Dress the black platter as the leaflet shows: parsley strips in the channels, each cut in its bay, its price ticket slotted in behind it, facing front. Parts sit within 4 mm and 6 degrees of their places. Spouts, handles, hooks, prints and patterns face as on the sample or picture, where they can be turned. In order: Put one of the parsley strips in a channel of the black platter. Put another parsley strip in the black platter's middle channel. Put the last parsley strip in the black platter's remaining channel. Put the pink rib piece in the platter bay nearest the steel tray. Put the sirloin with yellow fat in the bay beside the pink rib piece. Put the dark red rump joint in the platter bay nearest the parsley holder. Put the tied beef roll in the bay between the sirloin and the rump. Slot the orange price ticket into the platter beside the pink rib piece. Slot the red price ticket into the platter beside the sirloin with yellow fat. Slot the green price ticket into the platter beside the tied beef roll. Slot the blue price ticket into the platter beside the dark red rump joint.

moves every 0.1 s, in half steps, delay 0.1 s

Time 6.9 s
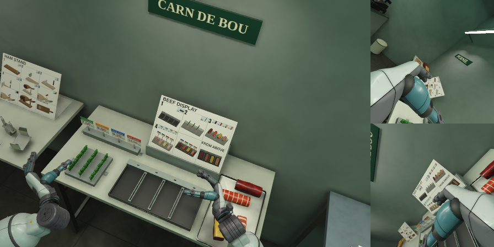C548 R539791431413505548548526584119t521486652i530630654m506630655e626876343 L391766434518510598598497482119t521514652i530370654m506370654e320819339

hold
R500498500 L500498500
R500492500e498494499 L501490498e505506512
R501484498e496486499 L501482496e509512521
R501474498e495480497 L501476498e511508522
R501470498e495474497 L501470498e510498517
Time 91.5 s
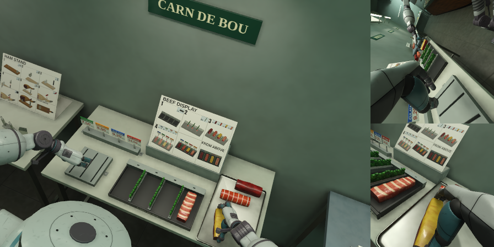C548 R578862416480598507514496599119t521475644i530639647m506639648e620760289 L403834481519587546408500538023t521464653i530421654m506421655e301733398

R500484500t501511504i500489504
R500470500i500489504
R499452502t499509503m500496501
R498434501
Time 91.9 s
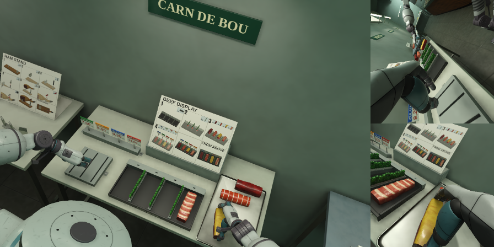C548 R578857417480598507514496599119t522478646i530638648m506637650e620758287 L403834481519587546408500538023t521464653i530421654m506421655e301733398

R491430502e501474490
R481434507500502500500e502474499
R469446515498504499500
R453458522498504499500t499505501i500488504m500495501
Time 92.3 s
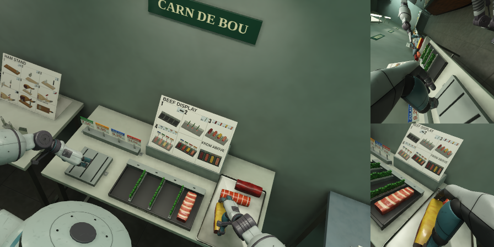C548 R575844418480598507515496599119t522479647i530638648m506637650e620754287 L403834481519587546408500538023t521464653i530421654m506421655e301733398

R433468532500506500500
R418484536500508500500
R406492541500510500500
R399494545500510500500e491520595
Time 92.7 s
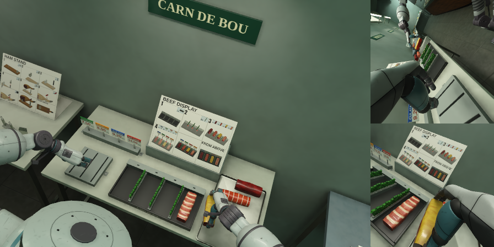C548 R559840426481598508521496598119t521478646i530637649m506637650e620756299 L403834481519587546408500538023t521464653i530421654m506421655e301733398

R396496547500510500500e487522604
R396498547501510498500e481524609
R394502546500512500500e474530613
R396494549502512501500e467526613
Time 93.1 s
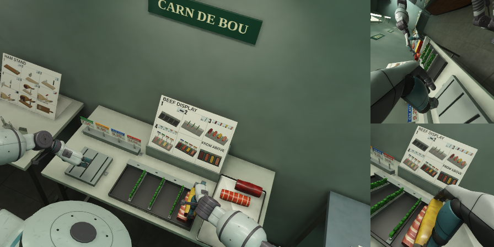C548 R537840436482598509529496596119t521478646i530637649m506637650e617762322 L403834481519587546408500538023t521464653i530421654m506421655e301733398

R401500544502510501500t500504501e460526609
R409506540501508498500e458528601
R422512535501508498500e458528586
R437522527500506500500e463530569
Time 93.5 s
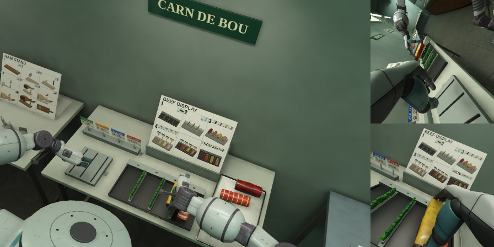C548 R518841445483598511536496593119t522478646i530636649m506636650e608767344 L403834481519587546408500538023t521464653i530421654m506421655e301733398

R456532519502504501500e471530548
R472542511e478532529
R486546505500502500500e484530512
R496546501e489528503
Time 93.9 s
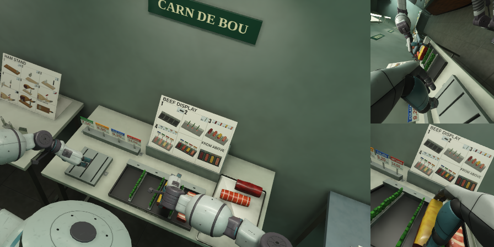C548 R512850448483598511538496592119t522478646i530636649m506636650e603774351 L403834481519587546408500538023t521464653i530421654m506421655e301733398

R498538499e494520498
R501526498e499514498
R502510499e501506498
R501502498e501502498
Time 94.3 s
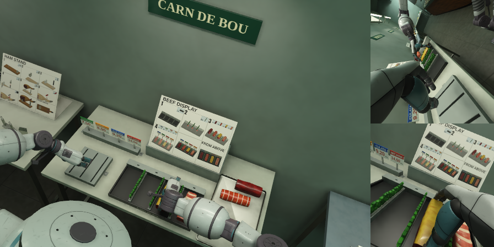C548 R511856448483598511538496592119t522478646i530636649m506636650e602777351 L403834481519587546408500538023t521464653i530421654m506421655e301733398

R500498500
hold
hold
R500500500
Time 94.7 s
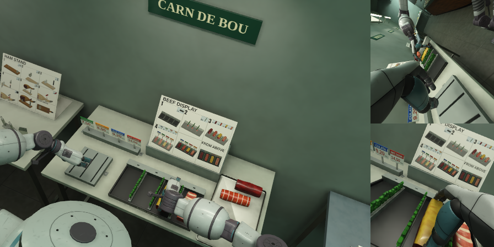C548 R511856448483598511538496592119t522478646i530636649m506636650e602778351 L403834481519587546408500538023t521464653i530421654m506421655e301733398

R502500501
R502504501
R502508501t499505501i499488504
R500510500
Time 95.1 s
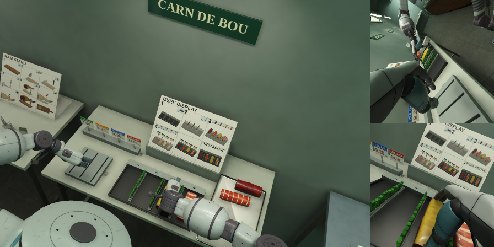C548 R512857448483598511538496592119t522477646i530636649m506636650e602778351 L403834481519587546408500538023t521464653i530421654m506421655e301733398

R500510500
R500508500
R500506500
R500502500
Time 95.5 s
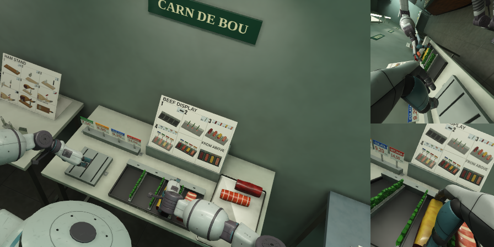C548 R512859448483598512538496592119t522477646i530636649m506636650e602780350 L403834481519587546408500538023t521464653i530421654m506421655e301733398

R500502500500498500500
hold
hold
R500502500500500500500t504504502i500491503
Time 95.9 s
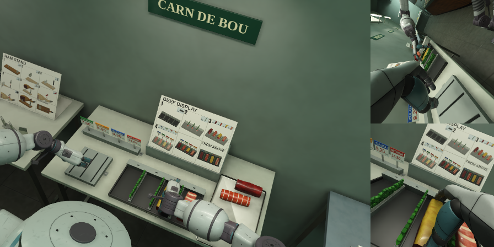C548 R512859448483598512537495593119t522477646i530636649m506636650e602780350 L403834481519587546408500538023t521464653i530421654m506421655e301733398

Rt498502501i500497501m500499500
R500498500502500501500t499500500i500501500m500501500
R500496500502500499500t498500499m500501499
R500496500502500499500t499499499i500500499m500501499
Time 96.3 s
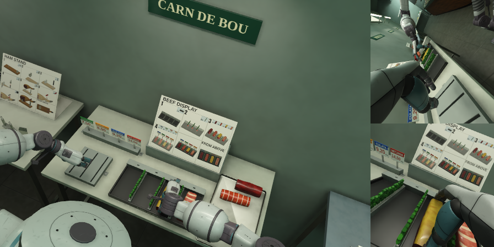C548 R512859448484598514538493592119t522475645i530639649m506638650e602781349 L403834481519587546408500538023t521464653i530421654m506421655e301733398

R499496502502500499500t498499499i500500499e501494504
R500496500502500499500t505497498i500502498m500502498
R500494500502500499500t505494497i500506496m500507495
R500488500t500495496i500507495m500508494
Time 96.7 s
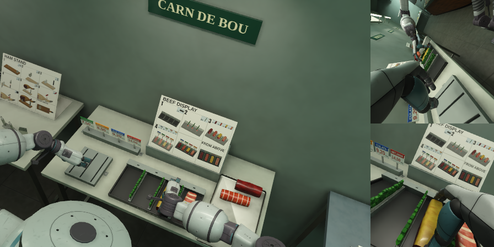C548 R512859449485598516537491592119t525472643i530641646m506641647e602780350 L403834481519587546408500538023t521464653i530421654m506421655e301733398

R500478500t496497498i500504497m500506497
R500460500t496499499
R504446499500502500500t498499500m500500501e508468500
R516444502502506501500e511466497
